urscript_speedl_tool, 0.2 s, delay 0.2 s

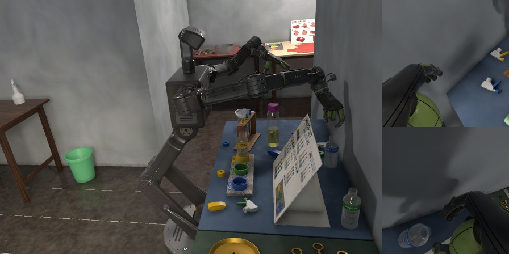R 554 622 1275, -3 100 1, 47 2 -88, 43, tips 15 18 124, 24 75 125, 7 76 126, -10 40 66, -21 39 59. L 423 525 1737, 10 99 -4, -91 11 40, 96, tips 15 21 118, 21 -115 119, 4 -115 120, -13 -116 116, -29 -113 96. Base. Camera 1642, -5 41 91, 99 11 0

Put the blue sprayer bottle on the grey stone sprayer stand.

speedl(in_tool([0.000, 0.000, 0.000, 0.00, 0.00, 0.00]), a=5) # right
rq_move(141) # right
set_thumb([0.000, 0.000, 0.000]) # right
set_index([0.000, 0.000, 0.000]) # right
set_middle([0.000, 0.000, 0.000]) # right
set_ring([0.000, 0.000, 0.000]) # right
set_little([0.000, 0.000, 0.000]) # right
speedl(in_tool([0.000, 0.000, 0.000, 0.00, 0.00, 0.00]), a=5) # left
rq_move(0) # left
set_thumb([0.000, 0.000, 0.000]) # left
set_index([0.000, 0.000, 0.000]) # left
set_middle([0.000, 0.000, 0.000]) # left
set_ring([0.000, 0.000, 0.000]) # left
set_little([0.000, 0.000, 0.000]) # left
set_base([0.000, 0.000, 0.00])
